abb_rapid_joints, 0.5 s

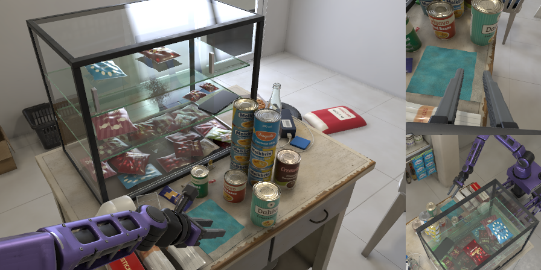R joints -109 -56 -119 112 50 -13 76, 620 -168 877, 77 10 -64, 13 -99 0, 31. Torso joints 53. Camera 260 -613 1550, 49 66 -57, 80 -59 0
MoveAbsJ [-109.1,-56.2,-118.6,111.9,50.2,-13.2,76.1], vmax, fine, tool0;
g_MoveTo 31.2;
Set_torso [53.3];

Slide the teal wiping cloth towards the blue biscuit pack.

MoveAbsJ [-110.5,-59.9,-119.4,109.1,49.1,-16.5,76.4], vmax, fine, tool0;
